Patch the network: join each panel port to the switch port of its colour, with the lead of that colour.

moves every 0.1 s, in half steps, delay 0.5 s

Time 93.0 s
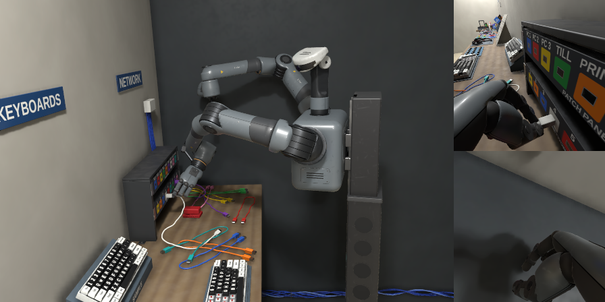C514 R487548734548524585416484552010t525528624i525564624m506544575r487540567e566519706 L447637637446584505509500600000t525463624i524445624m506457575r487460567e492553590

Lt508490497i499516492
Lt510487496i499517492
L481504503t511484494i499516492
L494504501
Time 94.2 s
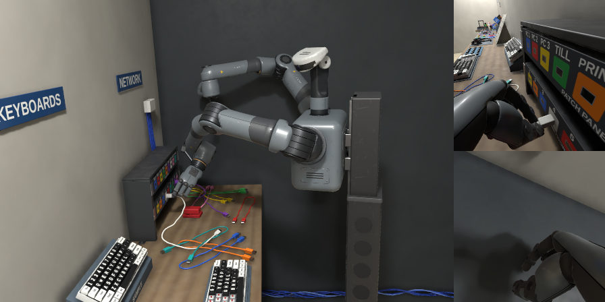C514 R486548734548524584416484552010t525528624i525564624m506544575r487540567e566518706 L447637638446584505509499600000t525463624i524445623m506457575r487460567e492553590

Lt500503501i501492499
Lt497496502i500496500
Lt497492502i500499502
Lt499494501i500502502
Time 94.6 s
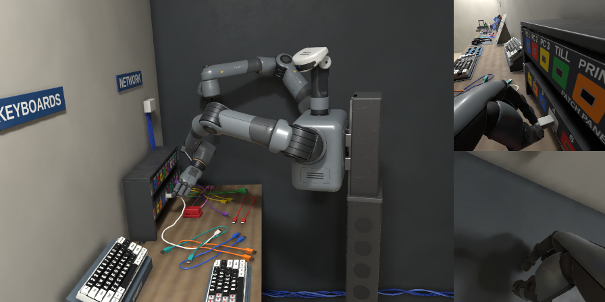C514 R486548734548524585416484552010t525528624i525564624m506544575r487540567e566518706 L446637638446584505509499600002t525469624i524444623m506457575r487460567e492553590

Lt500496500
Lt500498500i500502500
hold
hold
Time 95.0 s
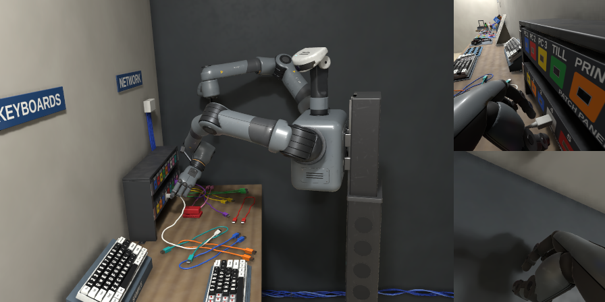C514 R486548734548524584416484552010t525528624i525564624m506544575r487540567e566518706 L446637638446584505509499600017t527478623i525433623m506457575r487460567e492553590

R508498479492494501500 L517486497
R518498455483488503500 L535468496500502500500
R533496427471480503500 L553436499500512500500e513440482
R543496406463476503500 L558412504500522500500
R547494399461476503500 L536406513500536500500
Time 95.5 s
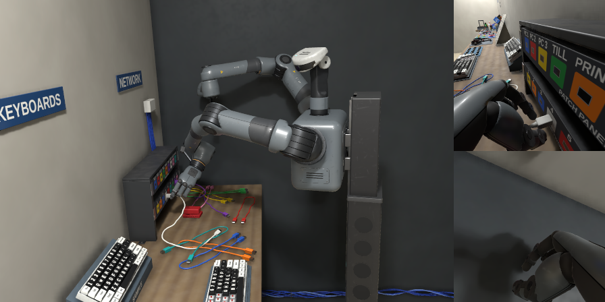C514 R486548734548524584416484552010t525528624i525564624m506544575r487540567e566518706 L446638638446584505509499600010t526472624i525436625m506457575r487460567e492553590

R545494396463476502500 L504414521500548500500
R541496398466476498500 L475432524500552500500
R539496395466476498500 L461448524498552500500
R541496396466478496500 L464468520500542500500
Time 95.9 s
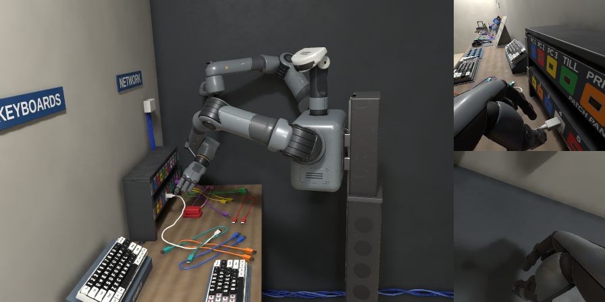C514 R488548728542532585413488548010t525528624i525564624m506544575r487540567e572517708 L450633637446584506511499599009t526472624i525436625m506457575r487460567e493546588

R544496402469480494500 L475486514500530500500
R538498422475484493500 L488496508500516502500
R528502446483488495500e509494497 L497500506
R515504472491494496500
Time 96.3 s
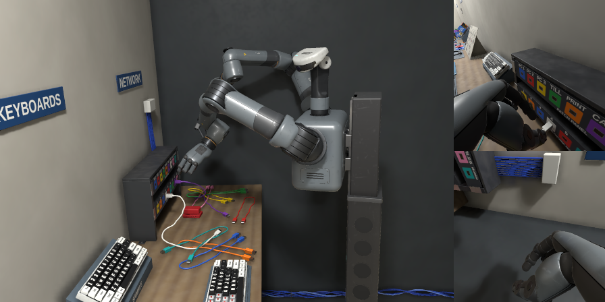C514 R499548703524557579405499530010t525528624i525564624m506544575r487540567e582517711 L455613642451584524543499590009t525472624i525436625m506457575r487460567e497532578

hold
hold
hold
hold
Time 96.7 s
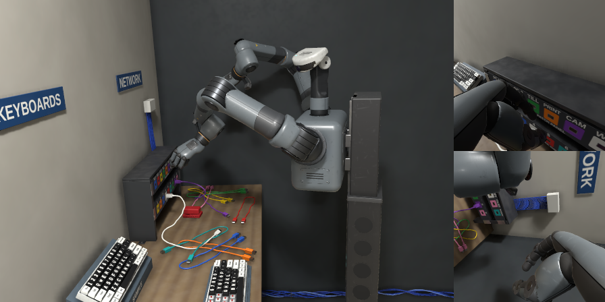C514 R507548685516571569401506516010t525528624i525564624m506544575r487540567e585517712 L450608645458584534563499578009t525472624i525436625m506457575r487460567e497530572

hold
B501500492
B503500477
L500500502 B505500459
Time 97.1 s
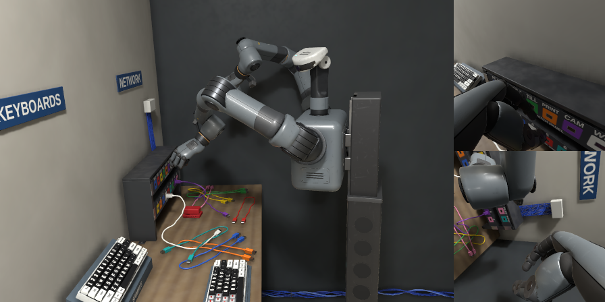C514 R509549679514574566401509512010t525528624i525564624m506544575r487540567e586516711 L449608646458584535564500577009t525472624i525436625m506457575r487460567e497530572

L501500506 B507500445
R503500507 B508500435
R503500505 B508499429
R504500501 B508499429
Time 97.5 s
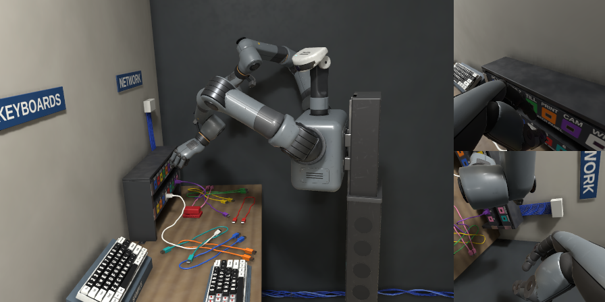C514 R510549680515574565401509512010t525528624i525564624m506544575r487540567e586516711 L450608646458584535564500577009t525472624i525436625m506457575r487460567e497530572

L502498498 B508499431
B508499439
B507500450
L498500500 B505500464
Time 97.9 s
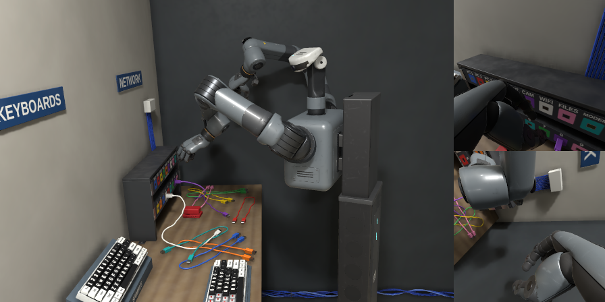C514 R521549695526574562405509529010t525528624i525564624m506544575r487540567e599516713 L456608673465584542576500565009t525472624i525436625m506457575r487460567e490530589

R496500497 L496500497 B502500479
hold
R497498493 L497498493
hold
